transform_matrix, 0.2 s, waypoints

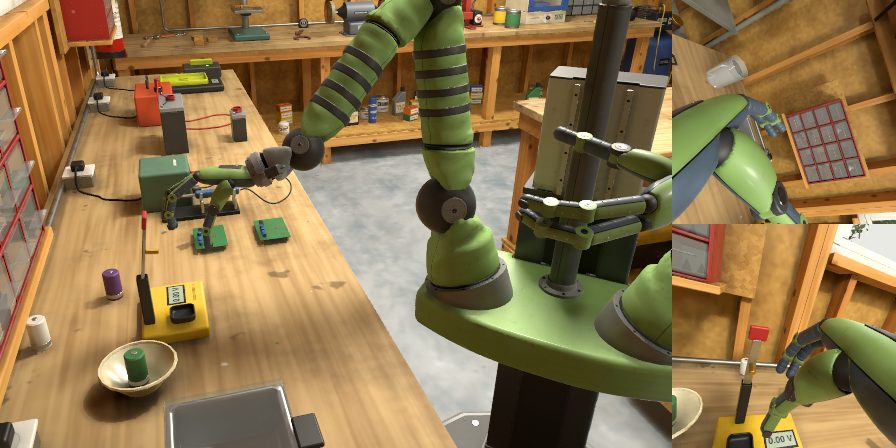R 416 -589 186, 48 -28 -83, 29 -85 45, 57, tips 15 5 146, 23 77 144, 6 78 144. L 508 16 452, 2 -100 6, -96 0 27, 118, tips 15 27 141, 23 -110 144, 6 -110 144. Camera 1118 104 680, -78 -44 -45, -49 87 -1
right matrix: 0.828 0.289 0.480 0.416 0.455 -0.847 -0.275 -0.589 0.327 0.446 -0.833 0.186; gripper: 0.057; thumb: 0.015 0.005 0.146; index: 0.023 0.077 0.144; middle: 0.006 0.078 0.144
left matrix: 0.267 -0.964 0.021 0.508 0.062 -0.004 -0.998 0.016 0.962 0.267 0.059 0.452; gripper: 0.118; thumb: 0.015 0.027 0.141; index: 0.023 -0.110 0.144; middle: 0.006 -0.110 0.144

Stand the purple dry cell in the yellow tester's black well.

right matrix: 0.852 0.245 0.464 0.405 0.411 -0.861 -0.300 -0.659 0.326 0.446 -0.834 0.175; thumb: 0.015 0.004 0.145
left matrix: 0.266 -0.964 0.021 0.508 0.062 -0.004 -0.998 0.016 0.962 0.267 0.059 0.452
